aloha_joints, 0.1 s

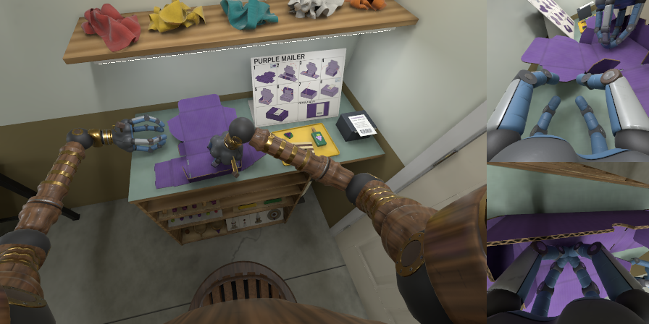R joints 42 41 -90 111 37 -81 6, 625 31 877, 29 32 -90, 50 76 43, 0, tips 0 -8 173, 10 2 175, -1 11 176, -10 1 175. L joints 63 46 -76 69 118 -72 22, 745 264 931, 23 -93 -30, -87 -34 36, 53, tips 0 36 178, 36 0 179, 0 -36 179, -37 0 179. Torso joints 412. Base. Head -7 57. Camera 103 -7 1643, 54 -7 -84, -13 -99 0
[1.092, 0.800, -1.326, 1.197, 2.055, -1.263, 0.379, 0.27, 0.000, 0.036, 0.178, 0.036, 0.000, 0.179, 0.000, -0.036, 0.179, -0.037, 0.000, 0.179, 0.730, 0.718, -1.572, 1.933, 0.642, -1.407, 0.106, 0.00, 0.000, -0.008, 0.173, 0.010, 0.002, 0.175, -0.001, 0.011, 0.176, -0.010, 0.001, 0.175, 0.412, 0.000, 0.000, 0.000, -0.128, 0.998]

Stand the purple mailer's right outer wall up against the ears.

[1.078, 0.794, -1.323, 1.209, 2.045, -1.244, 0.392, 0.20, 0.000, 0.032, 0.177, 0.031, 0.000, 0.177, 0.000, -0.031, 0.177, -0.030, 0.000, 0.177, 0.731, 0.711, -1.579, 1.922, 0.633, -1.397, 0.106, 0.00, 0.000, -0.003, 0.170, -0.007, 0.000, 0.165, 0.000, -0.007, 0.165, 0.006, 0.000, 0.165, 0.411, 0.000, 0.000, 0.000, -0.127, 0.998]
